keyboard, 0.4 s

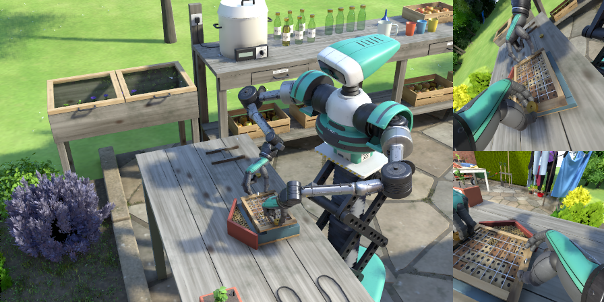R 84 1166 1605, 9 86 -50, -95 -8 -30, 52, tips 16 14 124, 24 80 125, 6 80 125, -10 40 66, -21 39 60. L 145 1163 1410, -1 100 -1, 53 0 -85, 19, tips 16 -29 124, 24 -65 126, 6 -62 125, -10 -42 56, -22 -42 51. Base. Camera 1263, -2 52 86, 100 4 0

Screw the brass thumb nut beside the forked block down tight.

L> d1 f1 w1 e46 x14 ring 0 -2 -1
